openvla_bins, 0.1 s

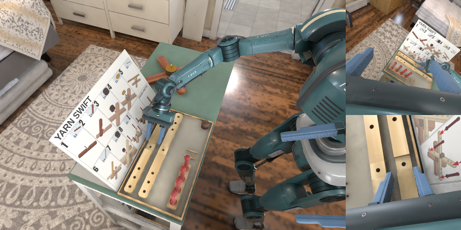R -74 93 859, -23 92 31, -93 -30 20, 39. L 187 90 331, -87 18 46, 4 -91 42, 110. Base. Camera 777, 2 -60 -80

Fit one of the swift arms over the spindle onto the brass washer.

128 129 130 128 128 128 0 128 128 128 128 128 128 255 128 128 128
